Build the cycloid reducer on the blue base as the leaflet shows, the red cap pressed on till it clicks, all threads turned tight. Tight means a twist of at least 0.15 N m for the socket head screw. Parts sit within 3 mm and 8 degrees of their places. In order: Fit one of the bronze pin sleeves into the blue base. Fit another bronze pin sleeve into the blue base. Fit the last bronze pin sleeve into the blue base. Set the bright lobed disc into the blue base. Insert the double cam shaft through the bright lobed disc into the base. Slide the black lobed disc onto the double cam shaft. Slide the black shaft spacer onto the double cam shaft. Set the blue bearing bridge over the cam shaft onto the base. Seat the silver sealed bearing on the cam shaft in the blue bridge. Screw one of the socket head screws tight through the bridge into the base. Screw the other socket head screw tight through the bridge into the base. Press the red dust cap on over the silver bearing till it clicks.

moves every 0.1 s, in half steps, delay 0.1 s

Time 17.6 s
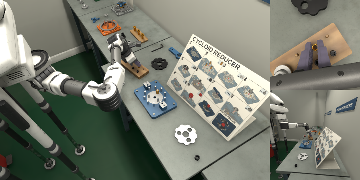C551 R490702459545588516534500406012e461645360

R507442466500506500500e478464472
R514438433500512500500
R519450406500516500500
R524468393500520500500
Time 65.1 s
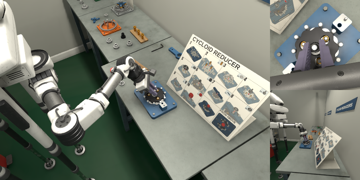C551 R509697401554584495491500400018e431644327

R500510500
R500506500
hold
hold
R500502500500500500510
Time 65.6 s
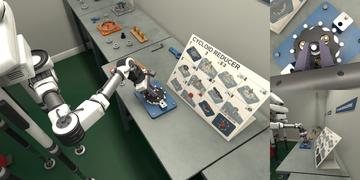C551 R509699401555584495491500400018e432645327

R500502500500500500506
hold
hold
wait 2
R500492500
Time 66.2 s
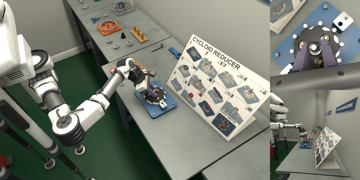C551 R509699401555584495491500400024e432645327

R500474500
R500448502
R503420503500502500500e497454507
R512416520500504500500e515448521
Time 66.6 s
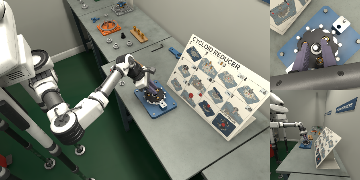C551 R509692401555584495491500400024e431642327

R531442557500506500500e554460550
R547478586500510502540e586478576
R556500600500514500540e595488590
R556508598500516500540e591494599
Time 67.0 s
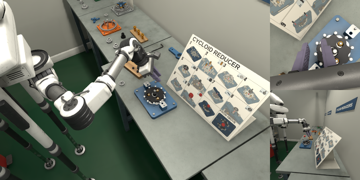C551 R516682413554584492485500401024e440634336

R554512599500518498540e584500607
R554514599500522500540e575500611
R554514599500524498529
R554514597500526498500
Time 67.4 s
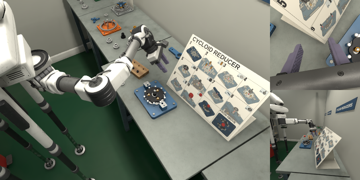C551 R527685433552584484472500404060e458634358

R554516597502526498500
R554516597502526500500
R554514597500526500500
R554518597500524498500e519520643
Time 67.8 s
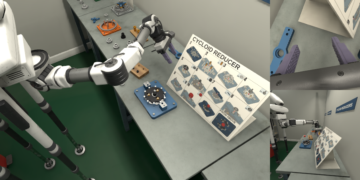C551 R538687453549584475455500411067e469637384

R554524597500520498500e507526648
R552534591500516498500e495532646
R549548584500512500500
R541556567500510498500
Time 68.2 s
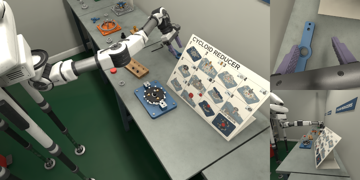C551 R549693472545584468443499418067e470642414

R525554540500506498500
R512542518502504498500
R507522503
R502508500
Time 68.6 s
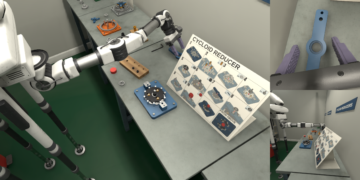C551 R553702480543584466439500421067e466650434

hold
hold
R502512500498500502500
R502526500498502502500
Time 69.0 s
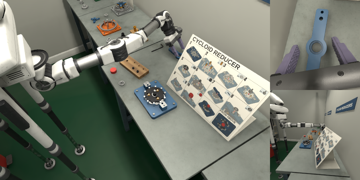C551 R553703480544583467439500421067e466651433

R502532502
R502528500
R500522500
R498520500
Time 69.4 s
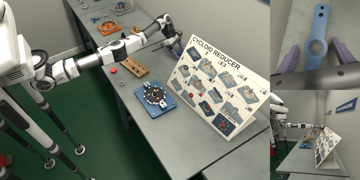C551 R554708480543584466438499421067e466654436

R500514500
hold
hold
R500498500500500500472
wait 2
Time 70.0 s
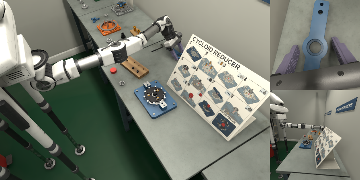C551 R553711480543584466438499421067e466656436

hold
hold
hold
hold
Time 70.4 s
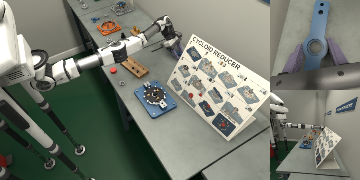C551 R553711480543584466438499421049e466656436

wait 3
R500480500
R498458500
R495422497
R486398493e505442476
R476388485e510434459
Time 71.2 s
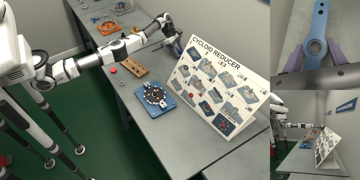C551 R553704480542584466438499421049e466652435

R461394480500502500500e508434443
R442414468e513444419
R425432457500502500500e511448399
R411460446500502500500e509460390
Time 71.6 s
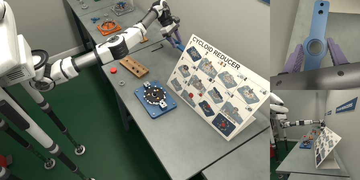C551 R546683476542584466438499422049e468639423

R405480441500504500500e504472395
R406496434e500484398
R411498429e495486401
R421498419500504500500e487480401
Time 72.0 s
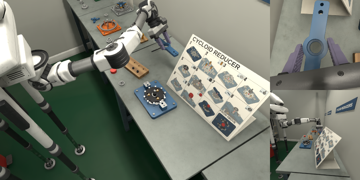C551 R528678464543584465437500423049e469633401

R430498411e475462403
R442498402e466460401
R451498396498504502500e464472399
R466498391e462488400
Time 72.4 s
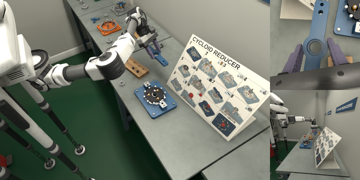C551 R513678447542583464436500424049e465627381

R478498390e456492399
R490498388500502500500e450498400
R498498386e445498406
R502504387
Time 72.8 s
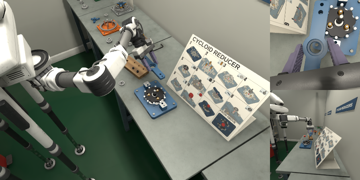C551 R508679425541584464434499425049e456625361

R502512393500502500500
R501526418
R501538447
R501546475e492518483
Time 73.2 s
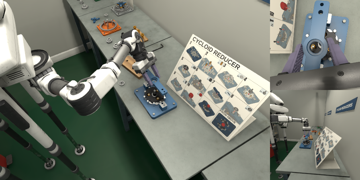C551 R509681403541584464433500425049e446628344

R500544492e501514496
R498540500
R498534502
R500518500
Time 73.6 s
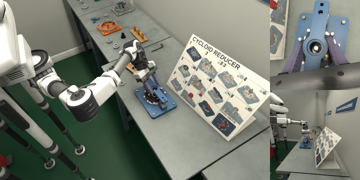C551 R509691400540584463433499425049e445632342

R498504500
hold
hold
R500498500
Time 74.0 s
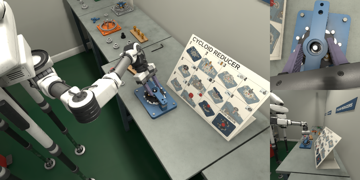C551 R509694400540584463433499425049e446633342

R500502500498500498500
R498506502
R497508503500502498500
R498508500500502498500
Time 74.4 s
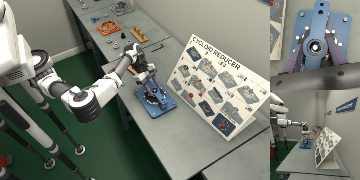C551 R509695401541583463433499425049e446634342

R498508500
R498510500
R498510500
R500506500
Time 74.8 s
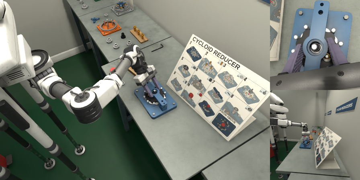C551 R509698400541583462433500426049e447635342

hold
hold
R500502500500500500510
R500502500500500500505
hold
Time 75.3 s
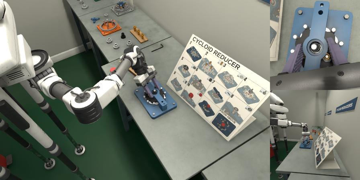C551 R509698400541583462433499426049e447636342

hold
hold
hold
R500490500
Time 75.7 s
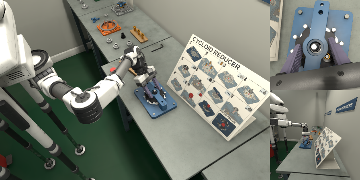C551 R509698400541583462433499426054e447636342

R500472500
R498446500
R495420503e486456501
R475424518502498500500
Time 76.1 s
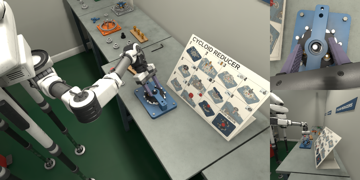C551 R508693401541583462433499426054e446633342

R445456538502496502500
R420492556503496503495
R412512564503494505500e517496521
R409522563503494505500e520496524
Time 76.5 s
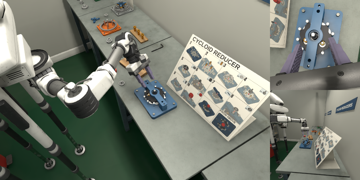C551 R499683407541584464434500425054e445628344

R407526563506492507500
R409530563506492507500
R413538562506492507500
R418548557504492507500
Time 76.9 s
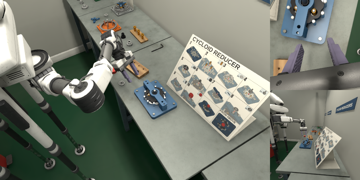C551 R481688420540586469438500421049e450628349

R429560550503494505500e540518551
R447560538503496503500e534520544
R470552521
R488536509
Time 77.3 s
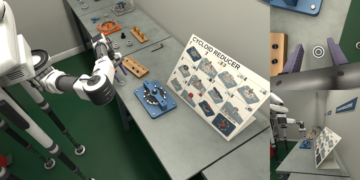C551 R466699430539588472442500419049e458632359

hold
R500504500
hold
R500500500
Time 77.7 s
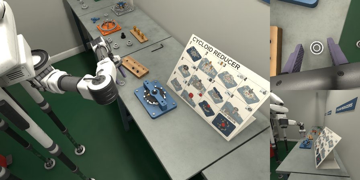C551 R465703431538588473442500419049e460635360

R500508500
R502520500500498502500
R502528500
R502528500
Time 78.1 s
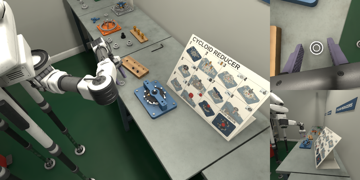C551 R465705431538589473442500418049e460636360

R500520500
hold
hold
hold
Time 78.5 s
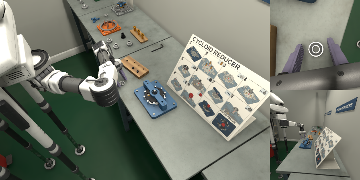C551 R465709431538589473443500418049e460638360

R500500500500500500471
hold
hold
hold
hold
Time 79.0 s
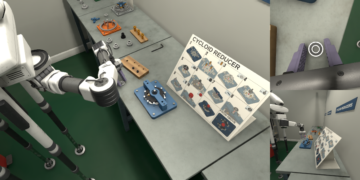C551 R465709431538589473443500418031e460638360

hold
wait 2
R500482500500498500500
R502460500500494500500
R507432494500488500500
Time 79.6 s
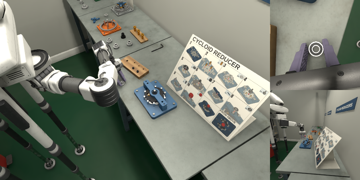C551 R465708431538589474443500418030e460638360

R518416488500482500500
R536412476500480500500e451460445
R552418466500478500500
R568436455500478500500
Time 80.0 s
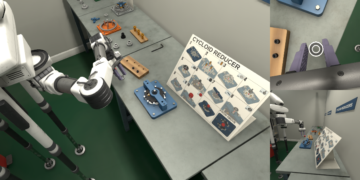C551 R468693429540589478452500412030e454631353

R579456448500478500500
R586476443500478498500
R587490440500476498500e452524447
R589498440500476498500e457526454
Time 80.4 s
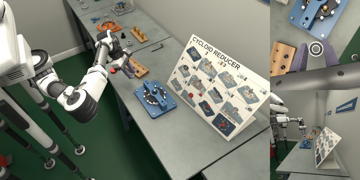C551 R483683419543589485467500406030e443632339

R590504442500476498500e466528464
R586512445500478498500
R577518449500480498500
R557522461500484500500
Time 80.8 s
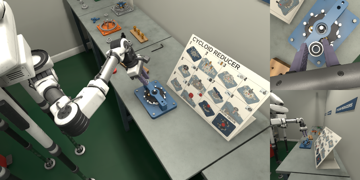C551 R499683408545589491481500402030e436638331

R534524476498488500500
R514518491
hold
hold
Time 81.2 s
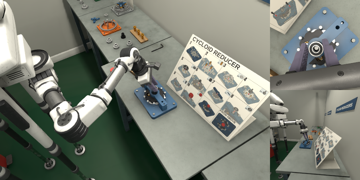C551 R510688401546589495491499400030e434643329

hold
hold
R500504502502500500500
R500510502
R500512502
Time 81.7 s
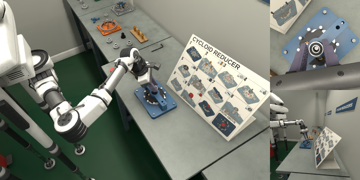C551 R510688401546589495491499400030e434643329

R500512500
R500512500
R500512500
R500512500
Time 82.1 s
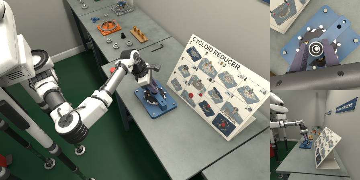C551 R510691401546589496491500400030e434644329

R500516500
R500520500
R500522500
R502500500500500500500
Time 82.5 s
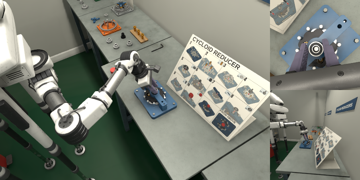C551 R510692401547588496491500400030e434645328

R500498500500500502500
hold
hold
hold
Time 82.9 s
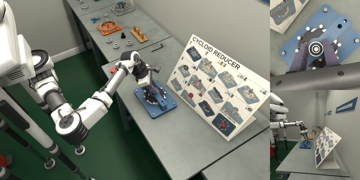C551 R510692401546589496491500400030e434645328

hold
hold
R500500500500500500510
R500500500500500500505
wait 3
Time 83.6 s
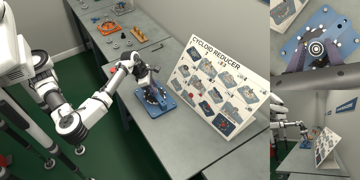C551 R510692401546589496491500400040e434645328

hold
R500498500
R500490500
R500482500
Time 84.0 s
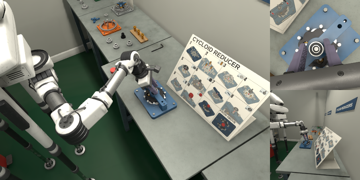C551 R510692401546589496491500400035e434645328

hold
R500498500
hold
R500502500500500502482
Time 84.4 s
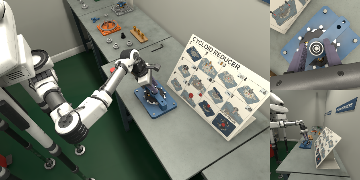C551 R510690401546589496491500400035e434644329

hold
R500500500500500500500
hold
hold
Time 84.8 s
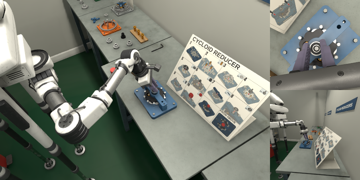C551 R510690401546589496491500400017e434645329

hold
R500504500
R500508500
R500512500
R500514500
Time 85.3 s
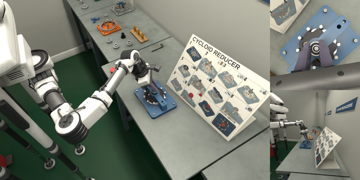C551 R510691401546589496491500400017e434645329

R500514500
R500520500
R500526500498500502497
R500528500498500502496
